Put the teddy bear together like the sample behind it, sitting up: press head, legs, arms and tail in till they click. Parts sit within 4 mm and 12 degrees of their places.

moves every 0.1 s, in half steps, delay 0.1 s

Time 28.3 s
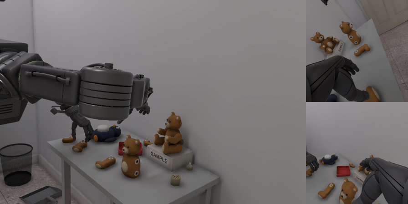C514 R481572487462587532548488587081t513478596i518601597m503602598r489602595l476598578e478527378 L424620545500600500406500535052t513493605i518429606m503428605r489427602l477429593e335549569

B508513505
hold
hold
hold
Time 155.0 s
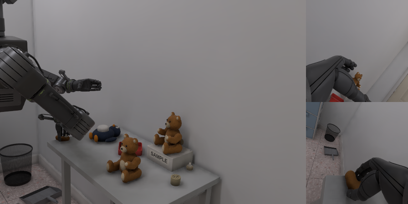C514 R393633576500600500493500600031t513515605i517560606m503557605r489561603l477558592e436584489 L428566576548500412414519453081t513511603i518411604m504410605r490410602l477412586e318548605

Rt503540481
Rt502540480i500475491m500491497l500497500
R501490498503500500500t502540481r500492498
R505478497
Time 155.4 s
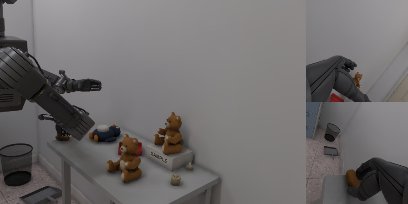C514 R393633576500600500494500600026t515519604i517560605m503556603r490562603l477558592e436584489 L428566576548500412414519453081t513511603i518411604m504410605r490410602l477412586e318548605

R516462493511500499500t501540480
R530448489519500495500
R551438479533498491500
R571432470544496487500
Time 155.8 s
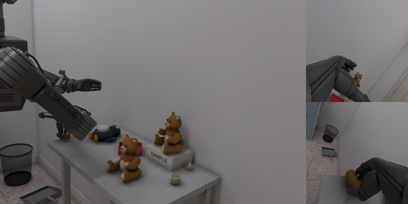C514 R395629576501600505494495600026t514519604i518560605m504557604r490563603l477555592e439583487 L428566576548500412414519453081t513511603i518411604m504410605r490410602l477412586e318548605

R588426459553492486500
R599422449555488486500
R601416440554482488500e583474374
R599412434550476487500
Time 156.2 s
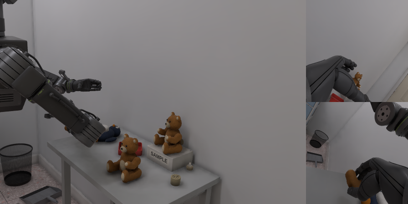C514 R407618571507595530489471595026t514519604i518560605m504557604r490563603l477555592e450584473 L428566576548500412414519453081t513511603i518411604m504410605r490410602l477412586e318548605

R595410428543470486500
R592410423536468488500 L500500497
R589414420527466489500 L502502491
R586420418522466489500 L510506482
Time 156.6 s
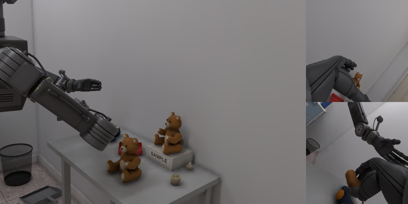C514 R423604562507584553474450583026t514519604i518560605m504557604r490563603l477555592e463575454 L428566576548500412414519453081t513511603i518411604m504410605r490410602l477412586e318548605

R582426420516466490500 L519514467
R576434423509468492500 L531524450
R571442426505470494500 L543532432
R567450431501472493500 L550540420
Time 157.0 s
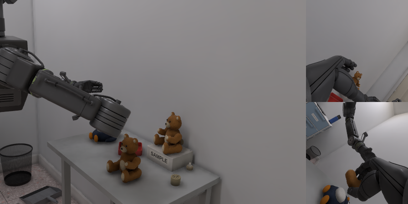C514 R435592550501578562456445571026t514519604i518559605m504557604r490563603l477555592e473557438 L430568572548500412414519453081t513511603i518411604m504410605r490410602l477412586e320551605

R567456434498474493500 L555542411
R567460434495476493500 L558546408
R564466438493478496500 L553542414
R560472443491480495500 L548536423
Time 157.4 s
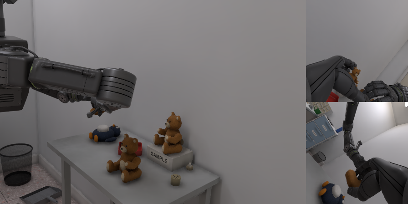C514 R446585540495578562444446563026t514519604i518559605m504557604r490563603l477555592e476534432 L439575559548500412414519453081t513511603i518411604m504410605r490410602l477412586e328563602

R548478454493484496500 L537528440
R536484465493488496500 L526520456
R522490479 L513512475
hold
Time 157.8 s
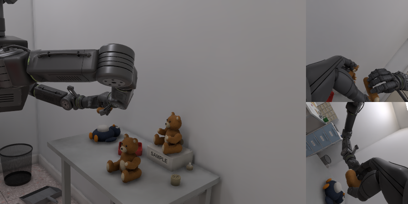C514 R454581532491580559437450559026t514519604i518559605m504557604r490563603l477555592e475520430 L446580549548500412414519453081t513511603i518411604m504410605r490410602l477412586e335574597

hold
hold
L498498499
hold
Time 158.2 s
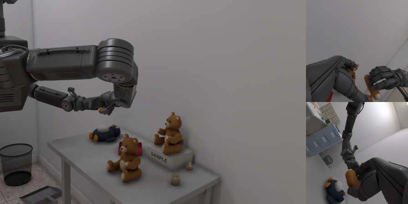C514 R455581531491581557436451559026t514519604i518559605m504557604r490563603l477555592e475518430 L447581548548500412414519453081t513511603i518411604m504410605r490410602l477412586e336575596

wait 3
R497500500 L497498500
Rt501540480m500491497
hold
R497498500
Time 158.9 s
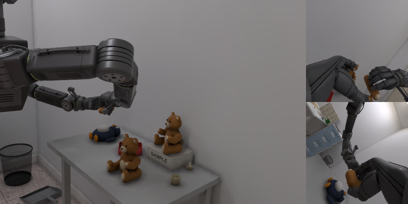C514 R455581531491581557436451559026t513519604i519559605m504557604r490564603l477555592e475518430 L447581548548500412414519453081t513511603i518411604m504410605r490410602l477412586e336575596

hold
hold
B500497501
B501487505
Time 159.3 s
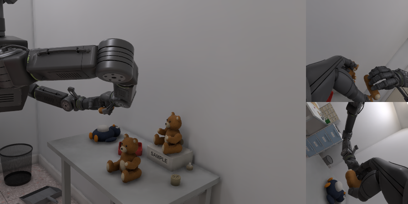C514 R455581531491581557436451559026t512519604i519559605m504557604r490564603l477555592e475518430 L447581548548500412414519453081t513511603i518411604m504410605r490410602l477412586e336575596

B502473512
B503459517
B503449521
B504443523
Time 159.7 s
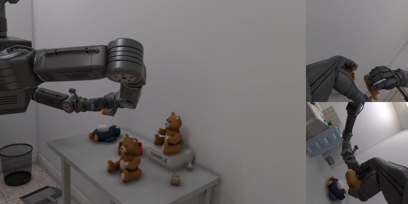C514 R461581525489581557434451557026t512519604i519559605m504557604r490564603l477555592e483518425 L452581541551500414416519450081t513511603i518411604m504410605r490410602l477412586e339575588

Rt504540481i498477492 B505441525
B505442524
B504448522
B503457518
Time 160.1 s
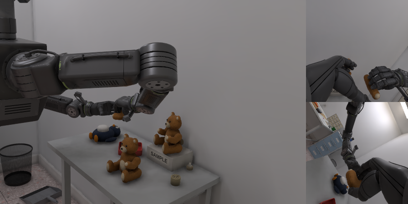C514 R473581512484581556430451552026t512520604i516559605m503556604r490564603l477555592e502518415 L463581528557500418419519444081t513511603i518411604m504410605r490410602l477412586e347575567

R494498501 B502469513
B501483507
hold
hold
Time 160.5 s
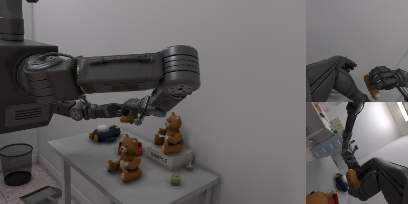C514 R480581507482581556428451549025t513520604i515558605m504556604r490564603l477555592e513518410 L469581522560501420421519441081t513511603i518411604m504410605r490410602l477412586e352575555

hold
hold
hold
hold
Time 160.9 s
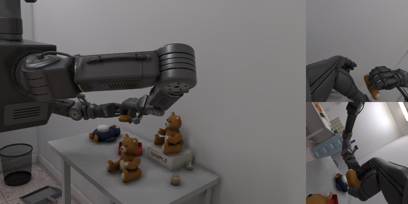C514 R479581508483581556428451550025t513520604i515558605m504556604r490564603l477555592e513518410 L468581523560500420421519441081t513511603i518411604m504410605r490410602l477412586e352575556

hold
hold
L501500496
L506500487497498500500
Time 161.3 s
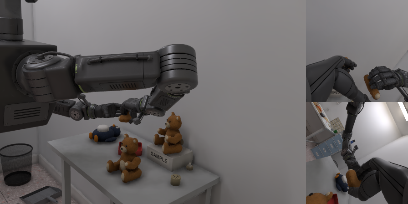C514 R479581507483581556428451550025t513520604i515558605m504556604r490564603l477555592e513518410 L468581523560500420421519441081t513511603i518411604m504410605r490410602l477412586e352575556

L513502477496498502500
L520502470494496501500
L525502463494496501500
L528502456494496501500
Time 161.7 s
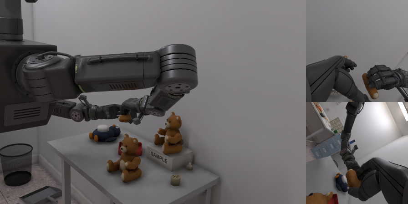C514 R479581507483581556428451550025t513520604i515558605m504556604r490564603l477555592e513518410 L471581520561499421422517440081t513511603i518411604m504410605r490410602l477412586e353578553

L530500457
L527498460t500496501i500502501m500503500r500503500
L521498468t500491501i500508501m500508500r500509500l500504503
L516498474t500490501i500511501m500512500r500512500l500507504
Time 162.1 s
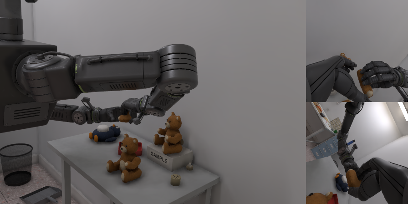C514 R479581507483581556428451550025t513520604i515558605m504556604r490564603l477555592e513518410 L476581513562497421423516439081t513508604i518412604m504412605r490412602l477412586e357585547

L511500483t500495500i500511500m500511500r500510500
Lt500496500i500505499m500505500r500505500l500505502
Rt502536483i502480493 Lt500499500i500496500m499500500r500503500l500504502
Rt500529489i502485496m500494498r500492498 Lt500482501i500506502m500503500l500504502
